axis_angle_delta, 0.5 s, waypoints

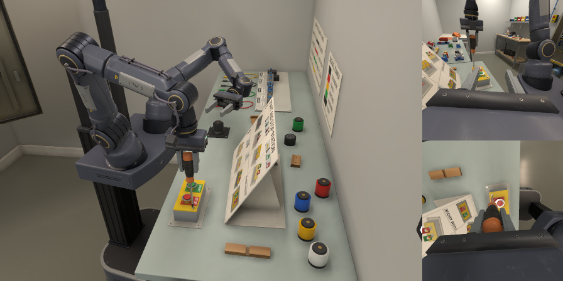R 421 -329 215, 0 0 -100, -99 -12 0, 32. L 386 12 230, -25 -97 -8, -97 25 0, 56. Base. Camera 757 -1015 769, -31 80 -52, 94 33 -4

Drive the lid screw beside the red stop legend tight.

right position: -0.1 0.0 -0.9; rotation: 0.02 -0.02 -1.00 6.1; gripper: 0.0
left position: 0.0 0.0 0.0; rotation: -0.22 -0.89 0.41 0.3
base: 0.0 0.0 0.0
